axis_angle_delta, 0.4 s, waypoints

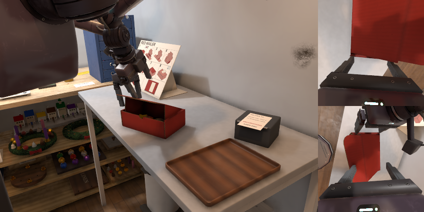R 460 -1 189, 48 0 -88, 88 1 48, 90. L 520 115 94, 0 -18 -98, -100 0 0, 100. Base. Camera -201 -569 441, 75 56 -36, 58 -81 -5

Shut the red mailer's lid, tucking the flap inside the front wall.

right position: -0.3 -0.1 -0.4; rotation: 0.04 -0.89 -0.45 1.2
left position: -0.1 0.0 -0.5; rotation: -0.02 -0.26 -0.97 0.3
base: 0.0 0.0 0.0
